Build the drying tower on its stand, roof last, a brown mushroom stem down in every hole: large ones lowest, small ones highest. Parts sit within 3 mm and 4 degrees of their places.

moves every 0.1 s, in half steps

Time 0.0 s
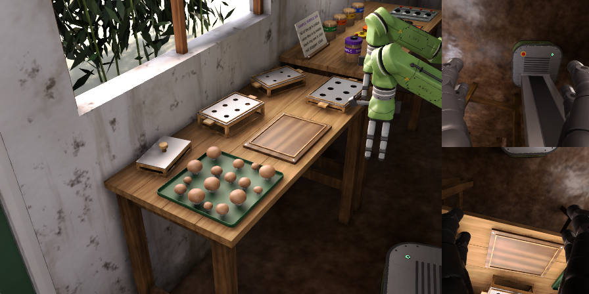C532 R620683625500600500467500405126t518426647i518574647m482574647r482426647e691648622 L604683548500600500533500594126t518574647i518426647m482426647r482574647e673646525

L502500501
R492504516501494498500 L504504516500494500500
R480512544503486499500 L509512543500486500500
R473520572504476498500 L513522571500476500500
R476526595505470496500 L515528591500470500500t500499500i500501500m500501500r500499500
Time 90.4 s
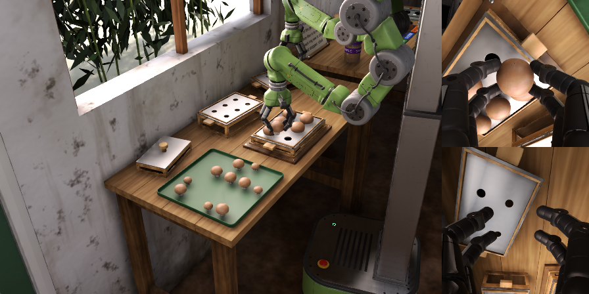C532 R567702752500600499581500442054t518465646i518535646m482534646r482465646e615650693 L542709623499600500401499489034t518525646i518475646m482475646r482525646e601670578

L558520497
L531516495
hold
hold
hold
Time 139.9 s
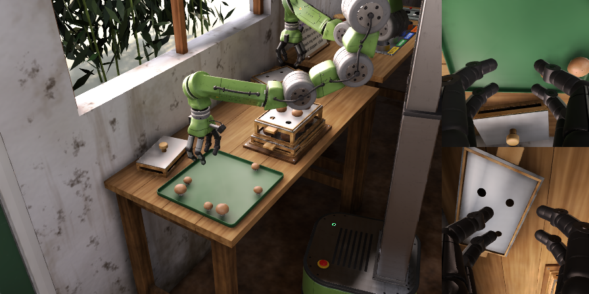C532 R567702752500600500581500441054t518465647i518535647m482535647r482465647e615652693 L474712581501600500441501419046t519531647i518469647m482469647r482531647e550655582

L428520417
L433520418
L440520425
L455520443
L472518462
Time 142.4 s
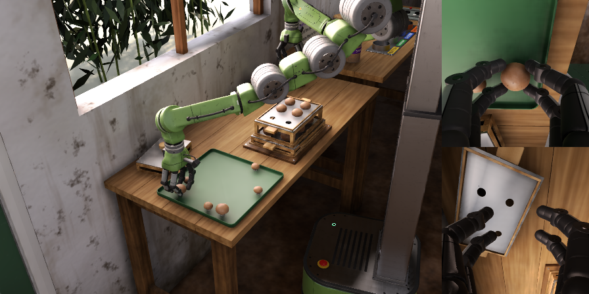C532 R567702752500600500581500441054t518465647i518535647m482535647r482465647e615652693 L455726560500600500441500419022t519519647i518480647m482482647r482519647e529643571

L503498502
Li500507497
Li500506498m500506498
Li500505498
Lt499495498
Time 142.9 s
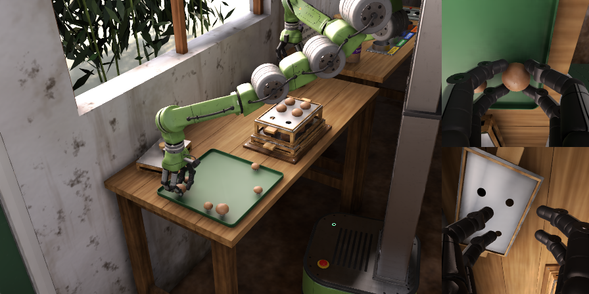C532 R567702752500600500581500441054t518465647i518535647m482535647r482465647e615652693 L455726560500600500441500419018t519518646i518483646m482485646r482517646e529644572

hold
L509486505
L520464514
L539452533
L560452555
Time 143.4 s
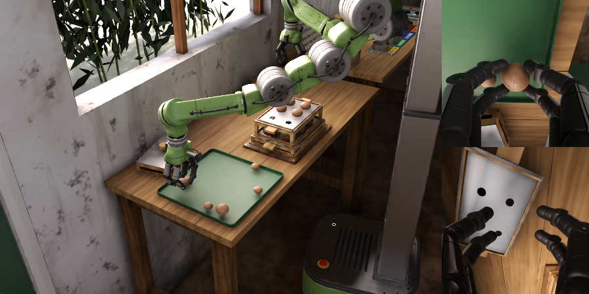C532 R566702752500600500581500441054t518465647i518535647m482535647r482465647e615652693 L459721563500600500441500419018t519517646i518483646m482485646r482517646e535648574

L577460570
L583466575
L585470576
L583470575
L581470574
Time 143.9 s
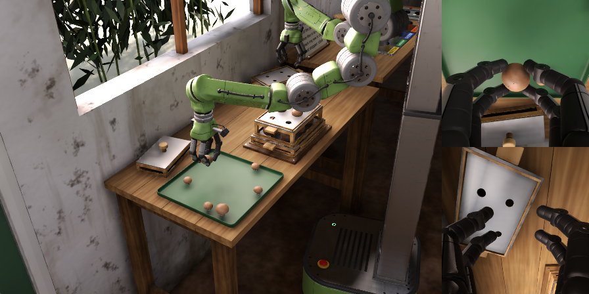C532 R567702752500600500581500441054t518465647i518535647m482535647r482465647e615652693 L479712582499600500441499419018t519517646i518483646m482485646r482517646e557657582

L581470574
L583472575
L583472575
L583470575
L581470574
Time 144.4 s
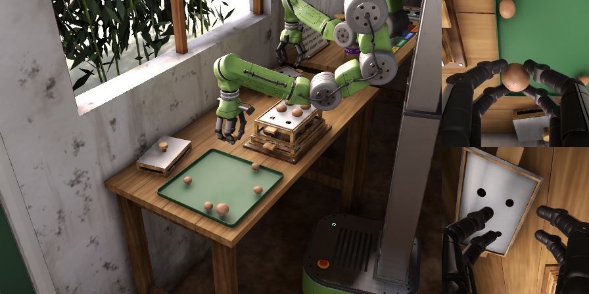C532 R567702752500600500581500441054t518465647i518535647m482535647r482465647e615652693 L498705599499600500441499419018t519517646i518483646m482485646r482517646e575659586

L581470574
L581472574
L581472574
L581470574
L581478574
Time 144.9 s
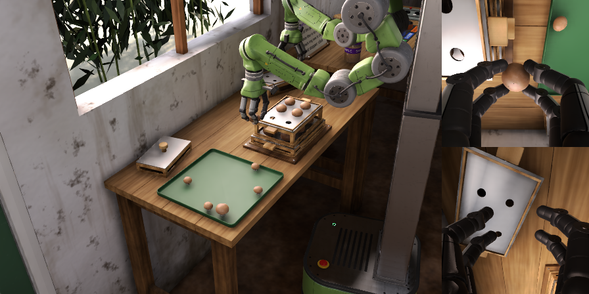C532 R567702752500600500581500441054t518465647i518535647m482535647r482465647e615652693 L521696621499600499441499419018t519517646i518483646m482485646r482517646e587657587

L581490572
L569506560
L550520541
L530522525
L513512510
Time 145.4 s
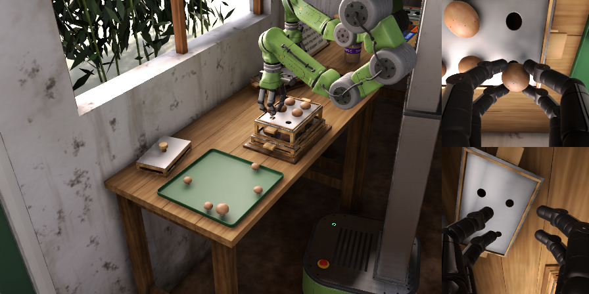C532 R567702752500600500581500441054t518465647i518535647m482535647r482465647e615652693 L536698634500600499441499419018t519517646i518483646m482485646r482517646e591660586

hold
hold
Li500506498m500505499
hold
hold
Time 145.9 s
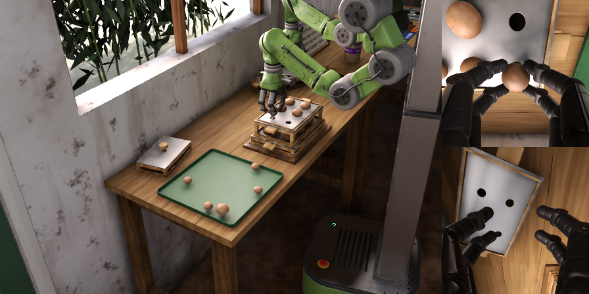C532 R567702752500600500581500441054t518465647i518535647m482535647r482465647e615652693 L536698635500600500441500419018t519517646i518483646m482484646r482517646e591660586

L499500497
hold
hold
hold
L501502498
L501506498
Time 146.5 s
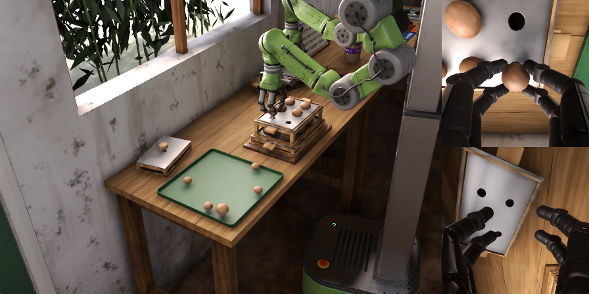C532 R567702752500600500581500441054t518465647i518535647m482535647r482465647e615652693 L536699634500600500441500419018t519517646i518483646m482484646r482517646e591660586

L501510498e503502499
L501514498e503502499
L502516497e504502498
L502514497t500497499i500505499m500504499r500496499
L503510499t500499500i500502500m500501500r500499500
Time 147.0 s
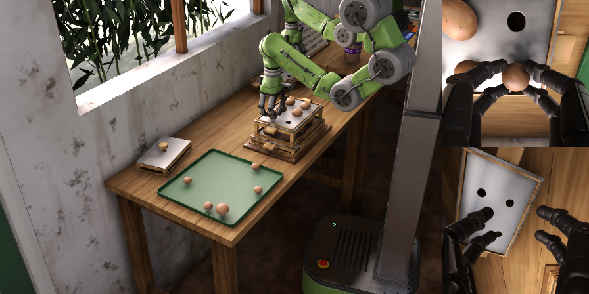C532 R567702752500600500581500441054t518465647i518535647m482535647r482465647e615651693 L536702634500600500441500419018t519517646i518483646m482484646r482517646e592661586

L501506498t500501500i500499500m500499500r500501500
Lt500501500i500499500m500499500r500501500
Lt500502500i500498500m500498500r500502500
Lt500503500i500498500m500497500r500503500
Lt500506500i500494500m500492500r500506500
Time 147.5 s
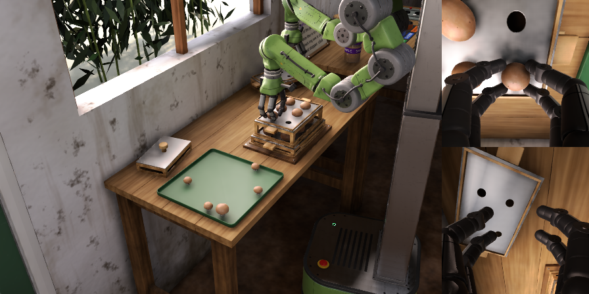C532 R567702752500600500581500441054t518465647i518535647m482535647r482465647e615651693 L536703634500600500441500419024t519520646i518480646m482482647r482520646e592662585

Lt500506500i500493500m500492500r500507500
Li500495500r500505500
Li500497500
L500494500
L492470498
